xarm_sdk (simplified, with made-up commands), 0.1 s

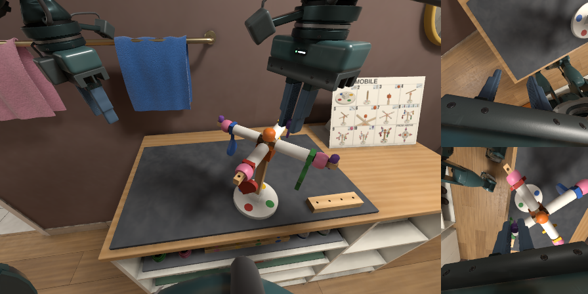R 376 -79 1178, -2 2 -100, 80 60 0, 13. L 402 291 1160, 8 -4 -100, -50 -87 -1, 48. Base. Head 7 39. Camera 114 10 1324, 77 9 -63, 12 -99 0
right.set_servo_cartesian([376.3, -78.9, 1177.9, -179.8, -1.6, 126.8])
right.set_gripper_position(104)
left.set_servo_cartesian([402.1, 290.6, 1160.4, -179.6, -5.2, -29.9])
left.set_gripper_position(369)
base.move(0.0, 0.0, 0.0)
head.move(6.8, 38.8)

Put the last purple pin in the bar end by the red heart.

right.set_servo_cartesian([347.9, -33.9, 1158.9, -179.8, -1.6, 140.3])
right.set_gripper_position(4)
left.set_servo_cartesian([402.1, 290.4, 1160.6, -179.6, -5.2, -29.9])
base.move(0.0, -0.1, 0.0)
head.move(6.7, 38.8)
